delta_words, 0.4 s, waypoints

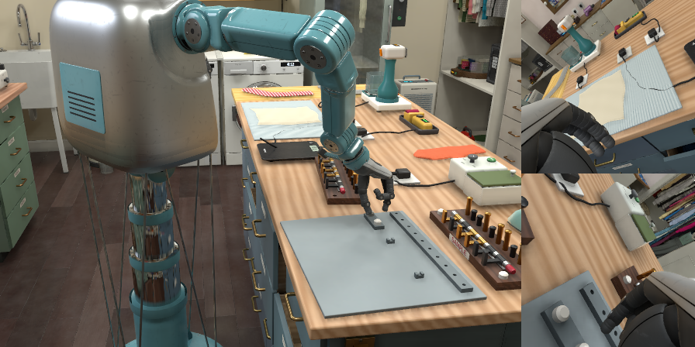R 286 572 1190, 8 98 -19, 93 0 38, 18, tips 15 23 125, 16 70 126, 6 43 74. L -232 409 1930, 0 100 0, -84 0 -54, 60, tips 15 -9 125, 21 -84 126, 4 -85 125. Base. Camera 632, 0 37 93, 100 0 0

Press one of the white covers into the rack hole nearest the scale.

R right 1 down 18 near 2 open 1t500499500i500500500m500500500 L right 0 open 1t500500500i500500500m500500500 B500500500
